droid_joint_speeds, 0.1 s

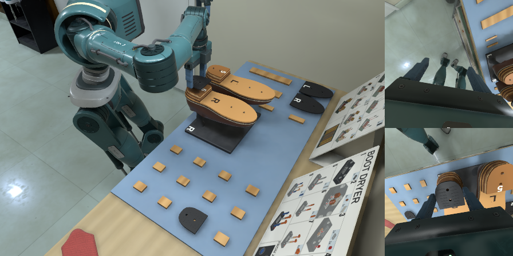R joints 102 49 -97 127 -83 87 112, 351 -161 227, 1 0 -100, 56 83 0, 65. L joints 108 59 -95 121 -77 94 -100, 378 230 279, 1 1 -100, 30 -95 0, 92. Torso joints 431. Base. Camera 348 -972 786, -1 72 -70, 100 1 0

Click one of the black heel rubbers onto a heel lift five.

[-0.03, -0.04, -0.02, -0.01, -0.04, -0.03, 0.03, 0.51, 0.00, 0.01, 0.00, 0.00, 0.00, 0.00, -0.01, 0.16, 0.000, 0.000, 0.000, 0.00]
